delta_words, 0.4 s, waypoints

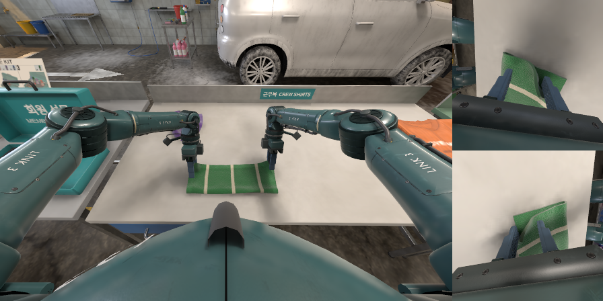R 188 533 402, 0 90 -44, 0 -44 -90, 35. L -133 529 366, -1 90 -43, 0 43 90, 55. Base. Head 0 48. Camera 1392, 0 74 67, 100 0 0

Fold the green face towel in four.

R right 1 up 24 away 24 tipaway 13 open 4 L up 24 away 9 tipaway 13 open 5 B500500500 E499500
